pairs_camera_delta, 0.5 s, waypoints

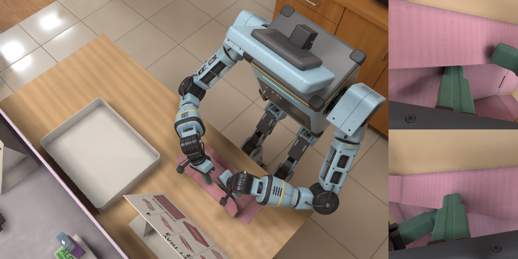R 60 217 1584, 35 76 54, -61 -25 75, 0. L 118 232 1597, -30 15 94, -63 -78 -8, 0. Base. Camera 1519, -3 -50 -87

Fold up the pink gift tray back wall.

R: position x=-88 y=-2 z=-16 rotation rx=+1.8 ry=-7.3 rz=-0.4 | L: position x=+0 y=+5 z=+12 rotation rx=+0.0 ry=+0.6 rz=-0.4 grip=+1 | base forward=+0 left=+0 turn_left=+0.0
